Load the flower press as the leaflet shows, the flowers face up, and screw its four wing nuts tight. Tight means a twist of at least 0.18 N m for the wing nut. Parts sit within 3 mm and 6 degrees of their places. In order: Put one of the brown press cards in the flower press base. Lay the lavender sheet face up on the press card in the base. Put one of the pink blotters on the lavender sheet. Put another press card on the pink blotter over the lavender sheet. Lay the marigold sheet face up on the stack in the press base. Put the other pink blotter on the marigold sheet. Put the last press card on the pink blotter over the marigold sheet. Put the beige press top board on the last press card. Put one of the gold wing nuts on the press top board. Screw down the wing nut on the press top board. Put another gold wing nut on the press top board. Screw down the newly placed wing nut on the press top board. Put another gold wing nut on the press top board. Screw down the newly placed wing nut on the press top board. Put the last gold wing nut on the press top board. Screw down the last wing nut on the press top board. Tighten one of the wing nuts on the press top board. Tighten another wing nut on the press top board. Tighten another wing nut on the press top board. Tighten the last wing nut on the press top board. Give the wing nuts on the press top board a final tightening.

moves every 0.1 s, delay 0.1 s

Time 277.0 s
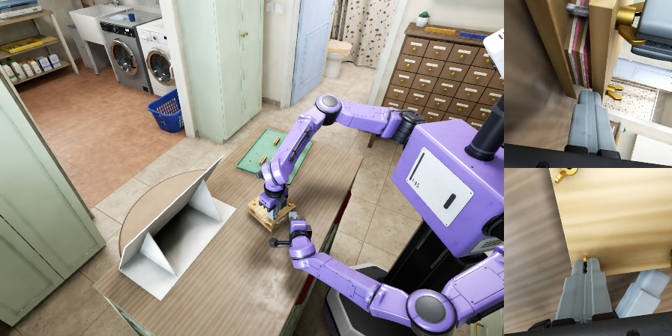C542 R516701404500600500574500568003e565630470 L536708413497529596499404529000e598667308

hold
R501500500500517500500e500500500
R501500500500535500500
R500500500500549500500
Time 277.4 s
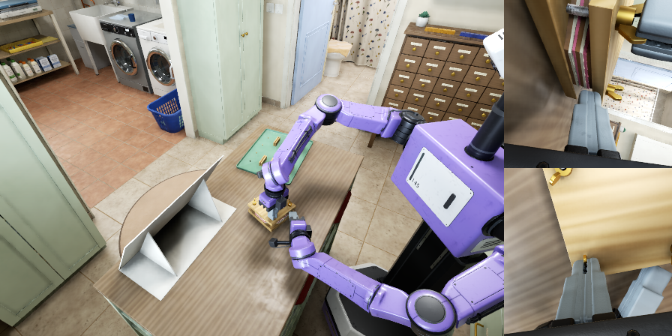C542 R516701404500600500580500560003e565630470 L536708413497529596499404529000e598667308

R501500500500549500500e501489496
R501500500500534500500
R501500500500517500500
hold
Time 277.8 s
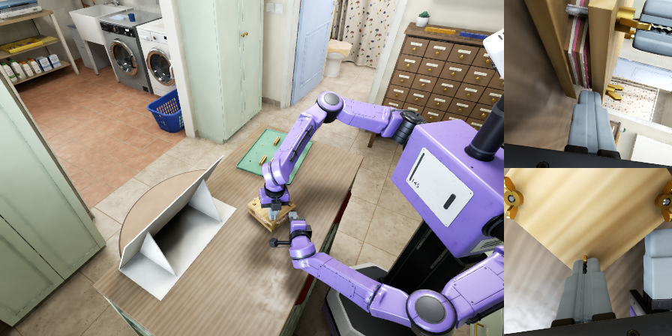C542 R516701404499600500599501512003e565627469 L536708413497529596499404529000e598667308

hold
hold
R500500500500517500500
R500500500500535500500
R501500500499549500500e501490496
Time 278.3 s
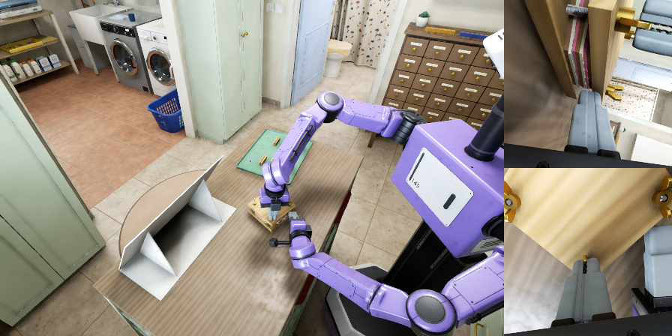C542 R516701404499600500600501502003e565625468 L536708413497529596499404529000e598667308

R501500500499548500500
R501500500499534500500
hold
hold
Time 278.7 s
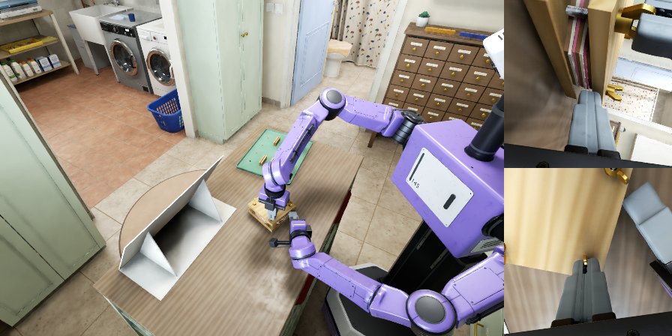C542 R516702404499600500589501455003e566623467 L536708413497529596499404529000e598667308

R500500500500501500500
hold
hold
R500500500500517500500
R500500500499535500500e501493497
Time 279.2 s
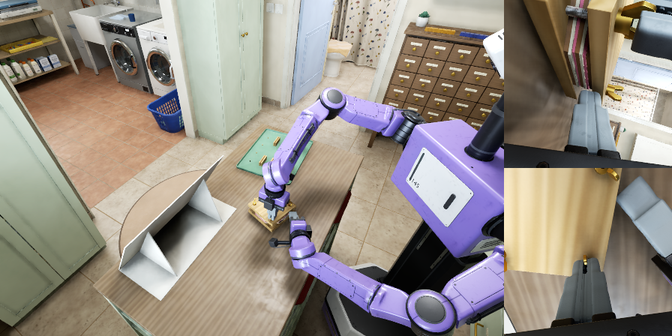C542 R516702404499600500587501450003e566622467 L536708413497529596499404529000e598667308

R500500500499548500500
R500500500499548500500
R500500500500534500500
R500500500500518500500
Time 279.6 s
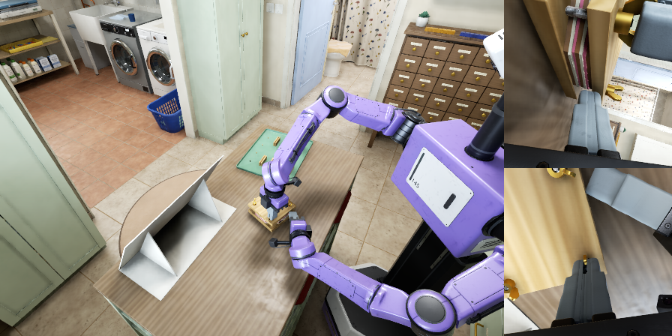C542 R516702404500600500555500417003e566619465 L536708413497529596499404529000e598667308

hold
hold
hold
R501500500500517500500e501498500
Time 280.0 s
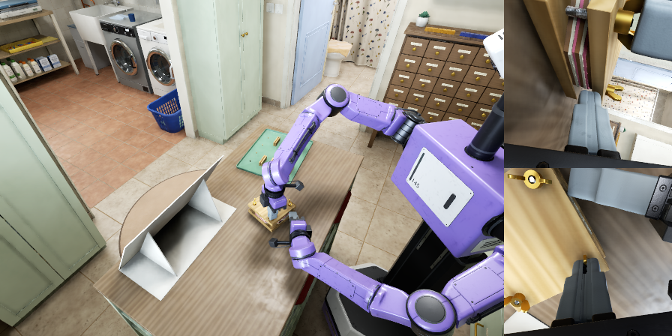C542 R516702404500600500541500409003e567617464 L536708413497529596499404529000e598667308

R501500500500535500500
R501500500499549500500
R500500500499549500500e503488491
R500500500500534500500
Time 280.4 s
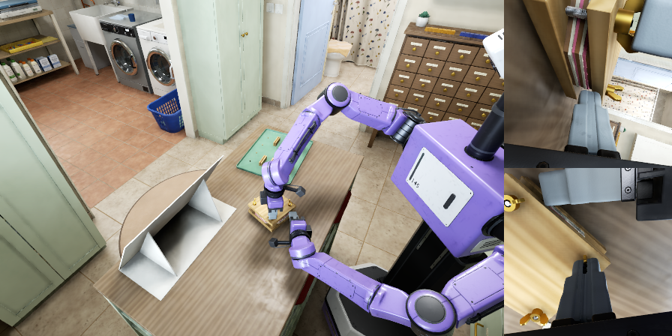C542 R516702404500600500503500400003e567615463 L536708413497529596499404529000e598667308

R500500500500517500500
hold
hold
hold
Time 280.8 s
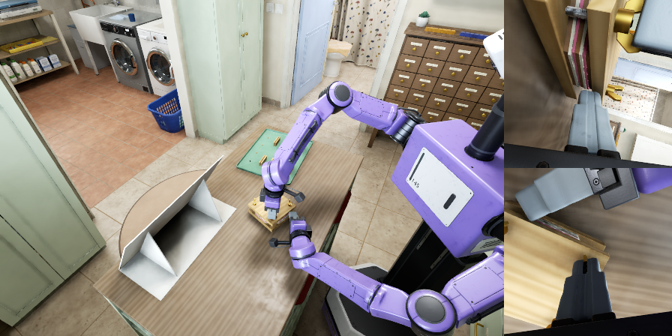C542 R516702404500600500481500402003e568613461 L536708413497529596499404529000e598667308

R500500500500516500500
R500500500500529500500e502494494
R500500500500528500500
R500500499500515500500
hold
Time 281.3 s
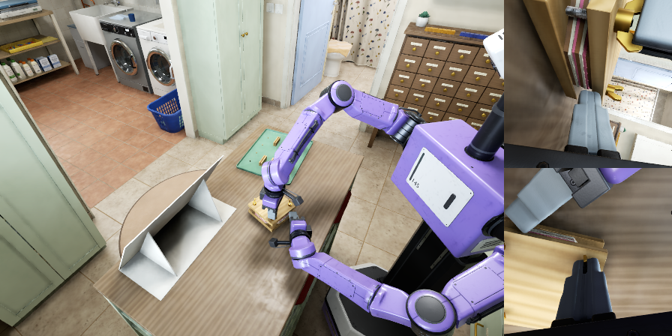C542 R516702404500600500457500410003e568612460 L536708413497529596499404529000e598667308

hold
hold
R500500499500515500500
R500500499500528500500
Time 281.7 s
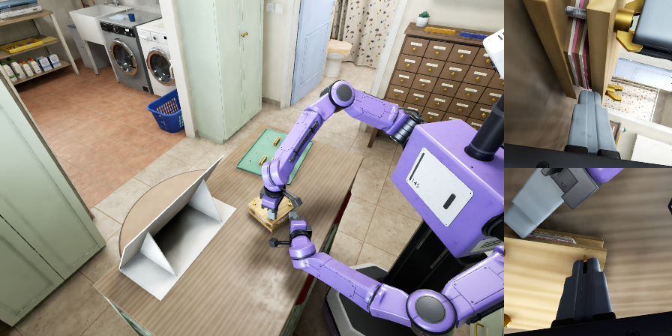C542 R516702404500600500454500411003e569612459 L536708413497529596499404529000e598667308

R500500499500528500500
hold
hold
hold
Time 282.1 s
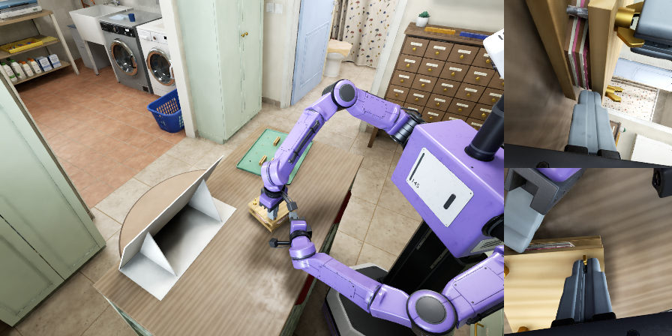C542 R516702404500600501432500426003e569609457 L536708412497529596499404529000e598667308

R501500499499502501514
hold
R500500499500501500500
hold
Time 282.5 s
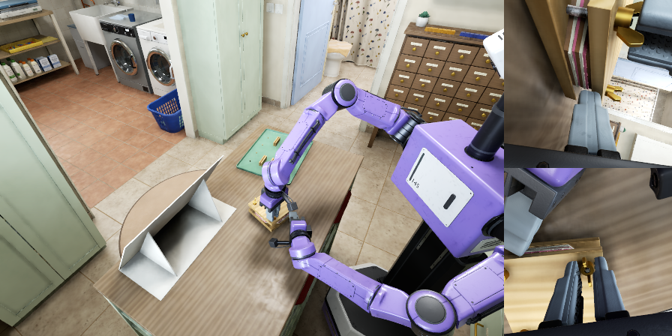C542 R516702404499600500431499427017e570609457 L536708413497529596499404529000e598667308

hold
R500500501
hold
hold
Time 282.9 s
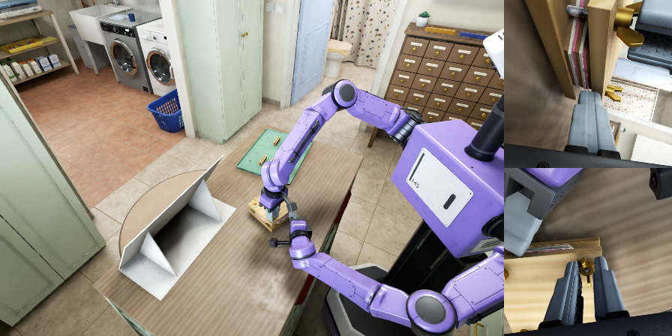C542 R516702404500600500431500427017e569609457 L536708413497529596499404529000e598667308

hold
hold
R500495500
R500490501500497500500e501498506
R497489504500480500500e499503512
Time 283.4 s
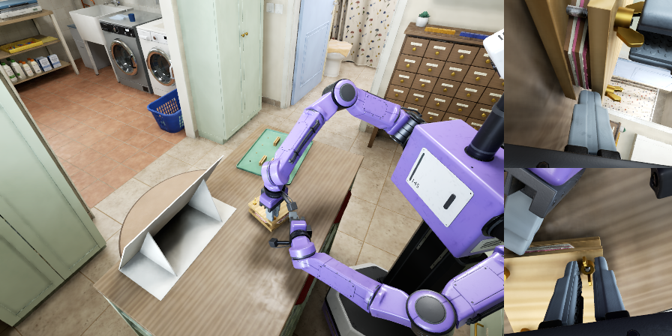C542 R516701404500600500431500427017e570609457 L536708413497529596499404529000e598667308

R493493509500460500500e496511517
R486497516500445500500e495517520
R480499522500440500500e494522521
R476500528500440500500e495523521
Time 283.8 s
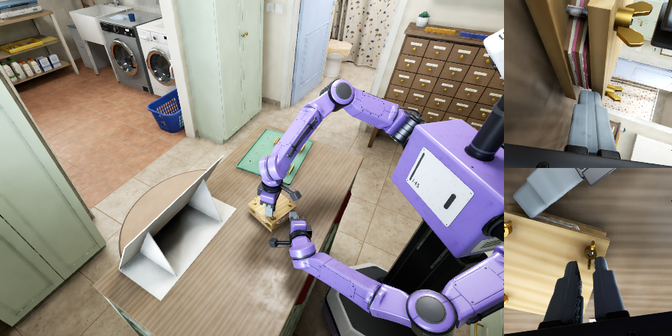C542 R512698408500600500481500402017e568613464 L536708413497529596499404529000e598667308

R474500530500440500500e495524519
R475500530500439500500e496523516
R478500527501439500500e497520512
R483500520501439501500e497518509
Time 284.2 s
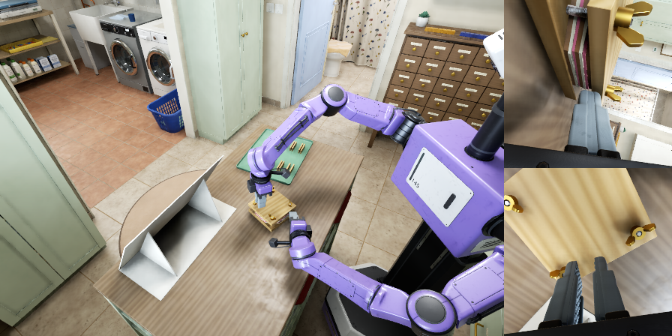C542 R504698418500600499543499410017e567620469 L536708413497529596499404529000e598667308

R489500513501440501500e498516508
R494500506500439500500
R498500503500443500500
R499500501500460500500
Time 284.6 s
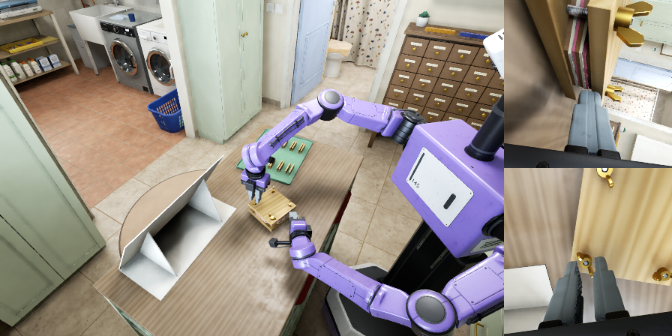C542 R500698422500600500593500462017e566626472 L536708413497529596499404529000e598667308

R500500500500480501500
hold
R500500499500499500500
R500500500
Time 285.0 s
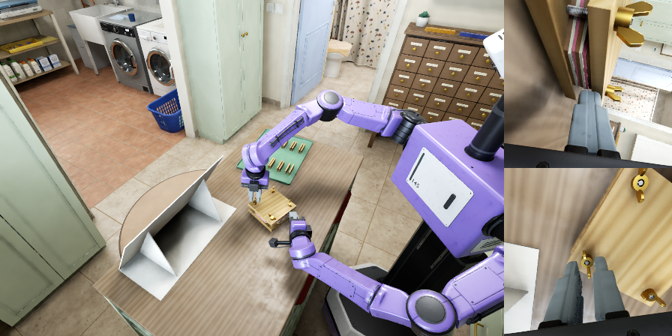C542 R500698422499600500599500488017e566627472 L536708413497529596499404529000e598667308

hold
hold
R500503500
R500507501
R500510501500499500500
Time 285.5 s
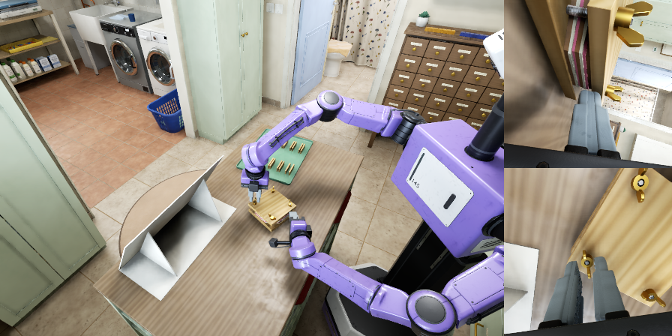C542 R500699422500600500599500488017e566628472 L536708413497529596499404529000e598667308

R499510501
hold
hold
hold
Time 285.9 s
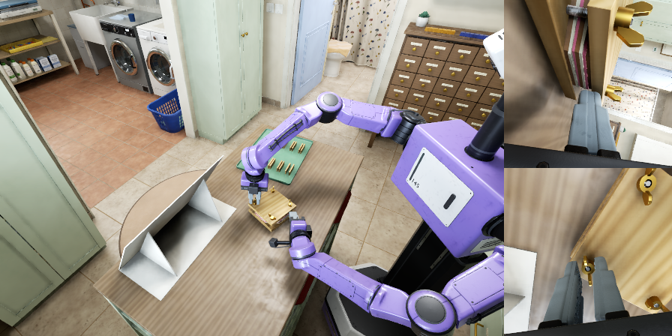C542 R500702422500600500599500489017e566629472 L536708413497529596499404529000e598667308

R501500500501500500484
hold
hold
hold
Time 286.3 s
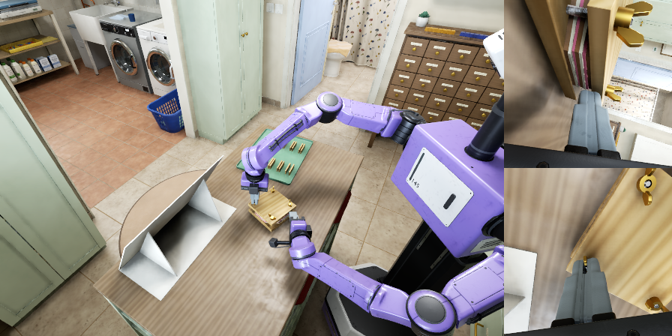C542 R500702422500600500599500489003e566628472 L536708413497529596499404529000e598667308

R500500500500502500500
R500500500500512500500
R500500500500521500500e500499499
R500500500500520500500
hold
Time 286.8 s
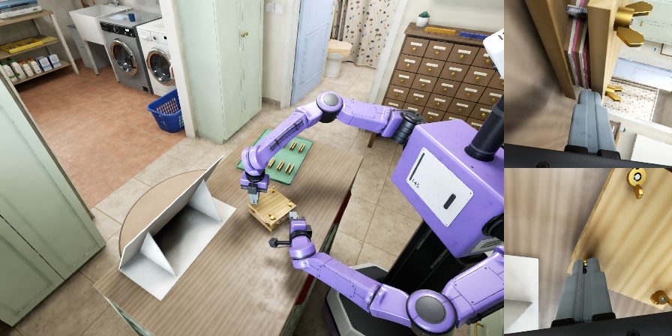C542 R500702422500600500596500474003e566628471 L536708413497529596499404529000e598667308

hold
hold
R500500500500519500500
R500500500500539500500
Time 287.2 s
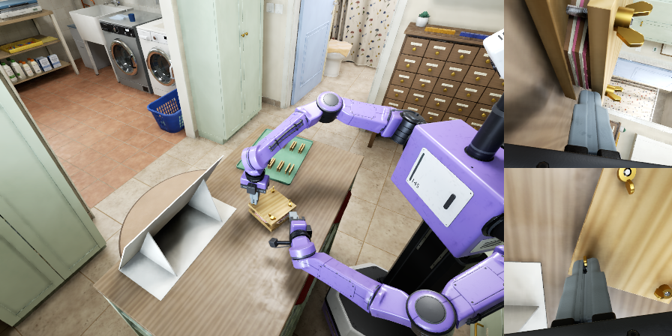C542 R500702422500600501594500465003e566628471 L536708413497529596499404529000e598667308

R500500500500554500500e501492496
R500500500500557500500
R500500500500557500500
R500500500500554500500
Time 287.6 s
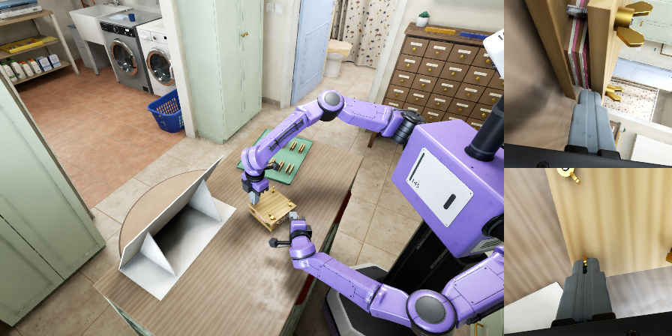C542 R500702422500600501559500419003e566626470 L536708413497529596499404529000e598667308

R500500500500538500500
R500500500500520500500
hold
hold
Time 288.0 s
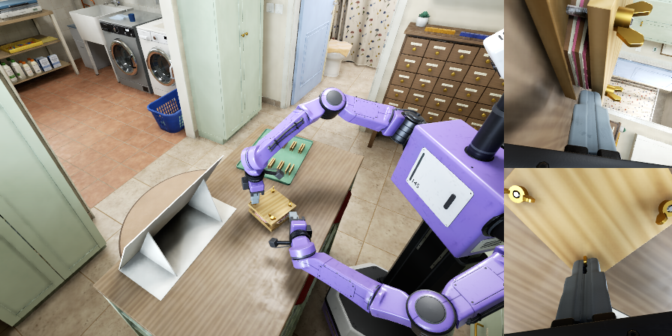C542 R500702422500600501520500402003e566622468 L536708413497529596499404529000e598667308

hold
R500500500500516501500e500499501
R500500500500533501500
R500500500500547501500
R500500500500550501500
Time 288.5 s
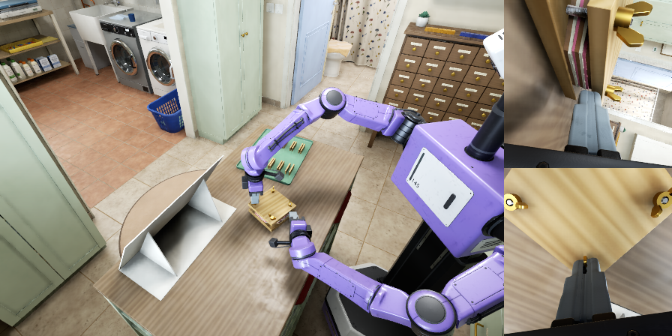C542 R500702422500600501504501400003e566622467 L536708413497529596499404529000e598667308

R500500500500550501500e502491494
R500500500500547501500
R500500499499535500500
hold
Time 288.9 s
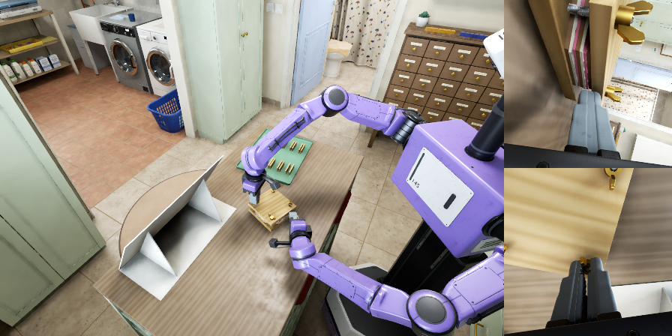C542 R500702423500600501449501414010e567619465 L536708412497529596499404529000e598667308

hold
hold
R500500497499503500512
hold
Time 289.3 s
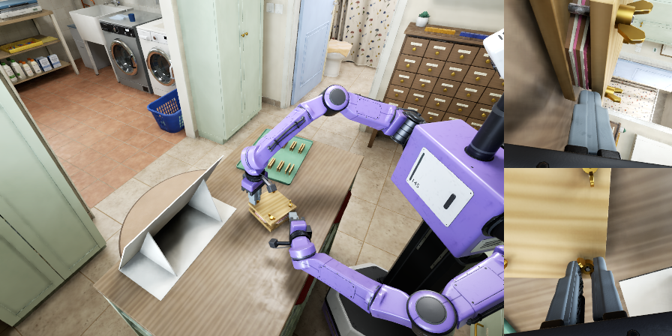C542 R500702423500600501437501422014e567618464 L536708412497529596499404529000e598667308

hold
hold
L500500501
hold
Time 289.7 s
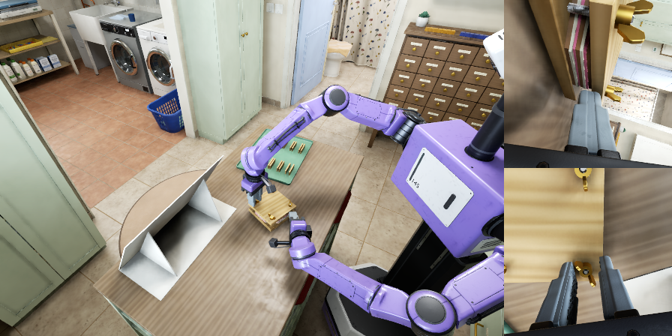C542 R500702422500600500435500424026e567618464 L536708413497529596499404529000e598667308

R500499501 L501500500500500500514
R500495501 L504497493499500502506
R501490501500496500490 L507494486498500505494
R506490504500478500500 L506493483495499511500
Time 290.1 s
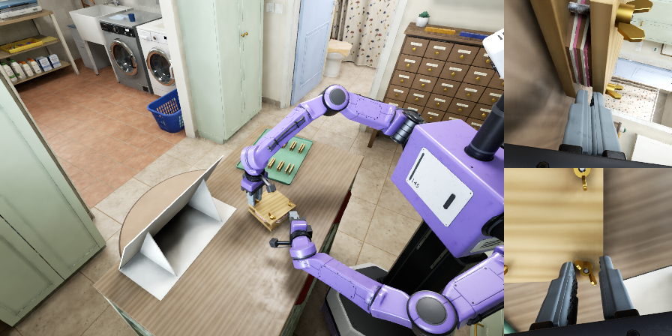C542 R500701423500600500435500424026e567618464 L536707412497530595500404530002e598667307

R513492509500457500500e505498524 L502494485493498516506
R523496519500442500500e509499539 L497495489492497520500
R530499527500437500500e514500549 L494496492492497521500
R535500531500436500500e518502552 L493497494492498520500
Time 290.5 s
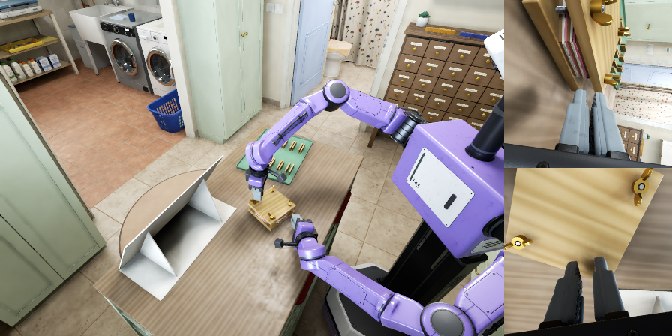C542 R507698428500600500489500401016e570616476 L536705406486536592520410539008e601662299

R536500530500435500500e520506550 L492497495492498520504
R531500524500435499500e518510542 L491497494492498520500
R524500518501436499500e514513532 L491497495492497521503
R513500510501436499500 L490496495492497520500
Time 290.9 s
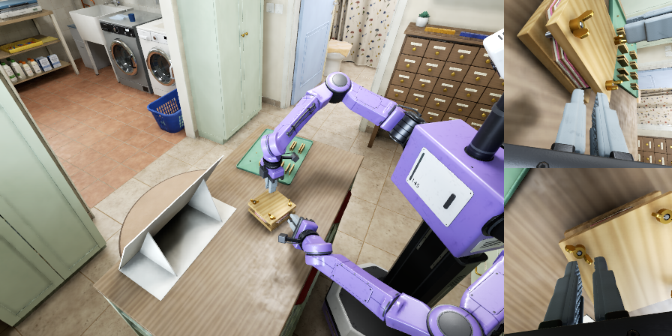C542 R517698436499600500555500416016e575618489 L534704405476540588537420546015e601660297

R506501505501440499500 L490497495492497520500
R501501501500457499500 L490496494492497520500
L491496495492497521505
R500500500500494500500 L491496495491497521500
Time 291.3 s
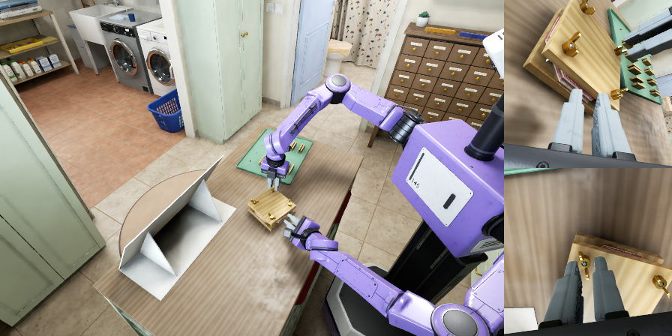C542 R519699438500600500595500468016e577622494 L530703402461541583555439556020e601653295

L491495496492498520503
L491495496492498520500
L491496495492498520500
L491495495492497521500
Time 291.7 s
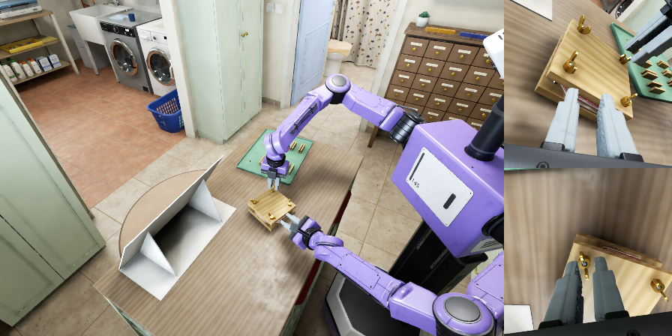C542 R519699438500600500595500468016e577622494 L527701401449538578566460563023e598642297

L491495494491497520505
L491495494491497520500
L490495494491497520500
L491495495492497519500
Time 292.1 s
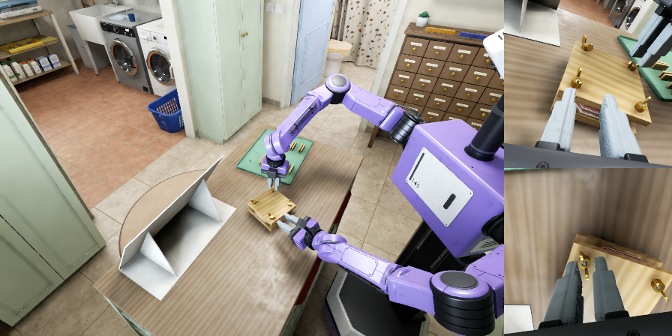C542 R519699438500600500595500468016e577622494 L524700399440533573571481568028e595633302

L493495496493498517500
L495496497496498511500
L498498499498499506503
hold
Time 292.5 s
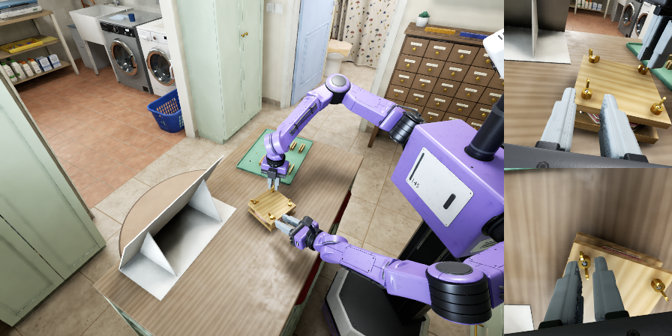C542 R519699438500600500595500468016e577622494 L522698398432526569571500570031e594630306

hold
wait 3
R500503500500499500500 L497502504500499500496
R499506501500498500500 L494503508500498500492
R498508502500497500500 L491504511
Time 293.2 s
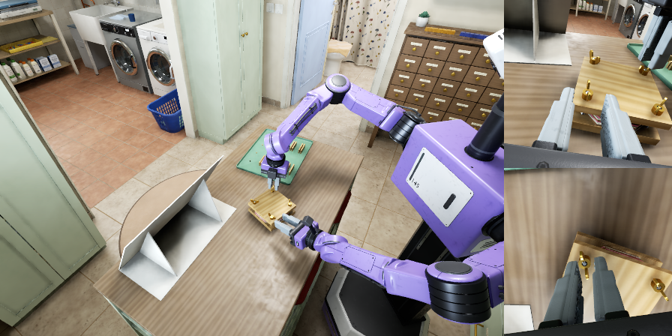C542 R519699438500600500595500468016e577622494 L521698398432526568571500571027e594630306

R498508502500497500500 L491504512500498499497
R499505501500497500500 L491504510500498500500
L492503509500497500500
R500500500 L495502506
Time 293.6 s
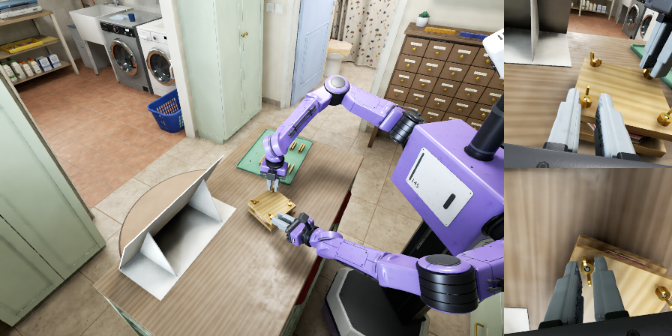C542 R518701439500600500596500471016e577623494 L518700402430526567569500572020e592632311

hold
L500500501
hold
R500500500500500500484 L500499500500500500480
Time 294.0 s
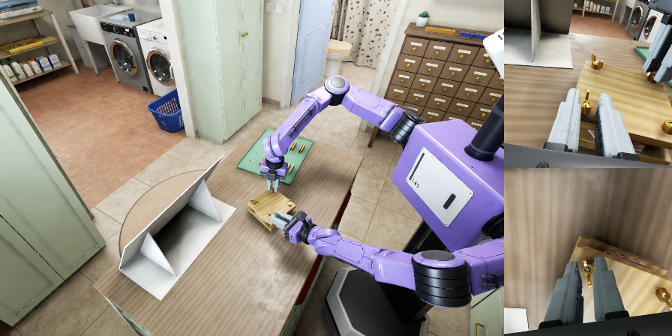C542 R518702439500600500596500472016e577623494 L517700404429526565568500574020e591633313

hold
hold
hold
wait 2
R500500500500518500500e500500500
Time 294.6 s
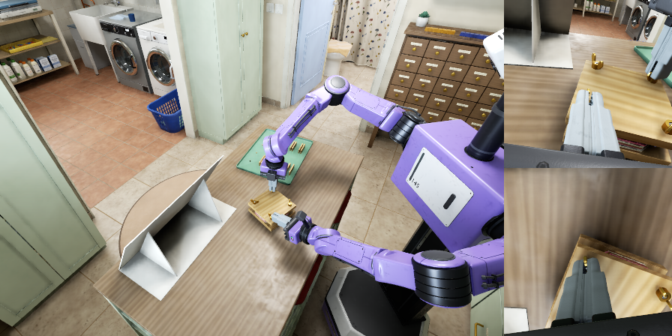C542 R518702439500600500596500472003e577623494 L517700404429526565568500574002e591632313

R500500500500535500500
R500500500500550500500 L501500500
R500500500500551501500
R500500500500537501500
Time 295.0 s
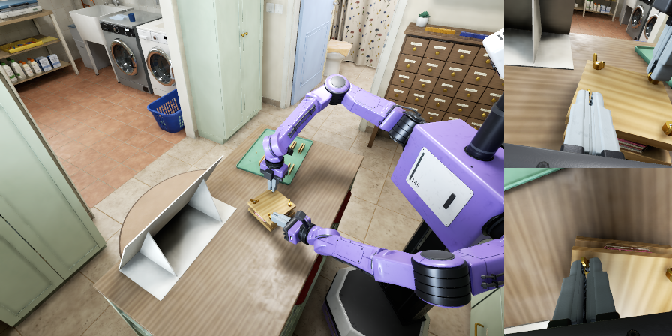C542 R518702439501600500579500439007e577622494 L516700404429526565568500574002e591632314

hold
R500500500500507500500
hold
hold
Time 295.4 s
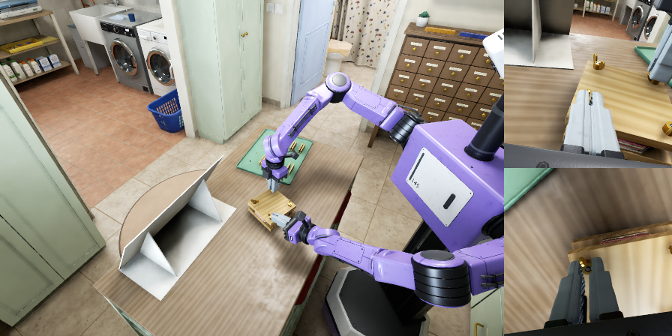C542 R518702439500600500563500422010e577619493 L516700404429526565568500574002e591632314

R499500500500503500515
R499500500500503500508
hold
hold
hold
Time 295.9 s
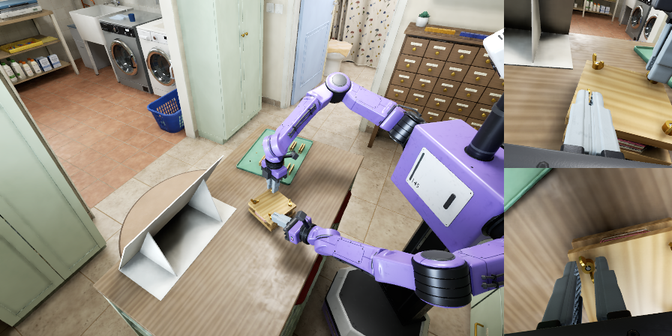C542 R518702439500600500561500421018e577619492 L517700404429526565568500574002e591632313

hold
R501499500500500500504e501503503
R501494500
R501490499500498500496
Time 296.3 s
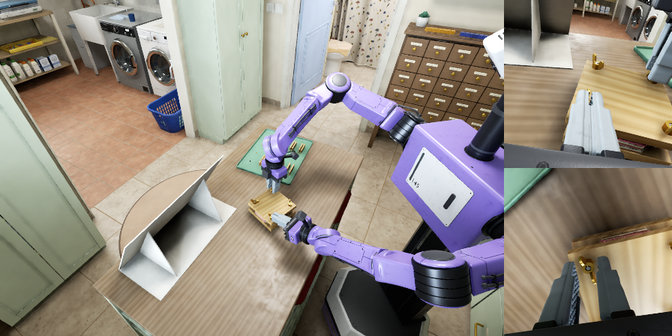C542 R518701439500600500561500421022e577619492 L517700404429526565568500574002e591632313

R505489494500489500500
R510493488500478500500
R519497478500470500500
R525499470500468500500e498501497
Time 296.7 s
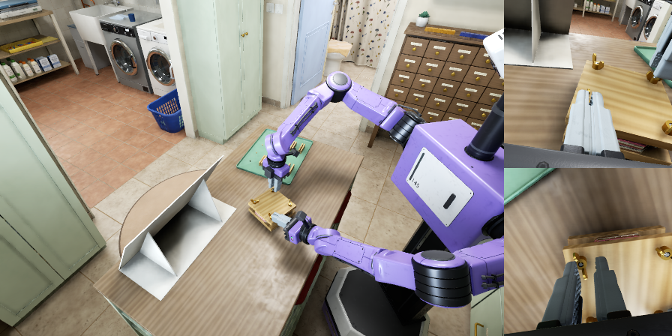C542 R520698436500600500573500431018e577619493 L517700404429526565568500574002e591632313

R529500465500467500500e496501494
R530500464500468500500e495502493
R525500470500467500500
R519500477500468500500
